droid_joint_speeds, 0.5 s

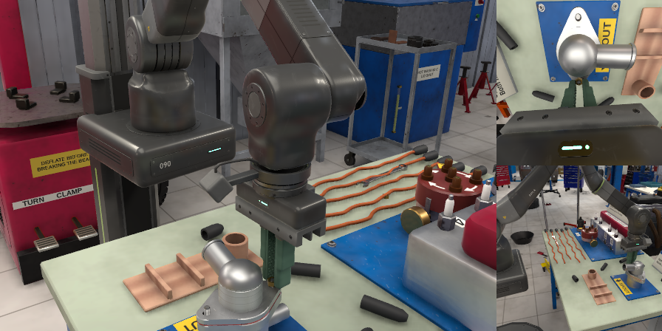R joints 13 56 68 0 55 80, 631 -199 92, 0 0 -100, -100 5 0, 11. Torso joints 502. Camera 1006 -579 465, -69 61 -39, 66 75 1

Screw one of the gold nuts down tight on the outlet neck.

[0.01, 0.02, -0.05, 0.00, 0.02, 2.02, 0.81, 0.000]
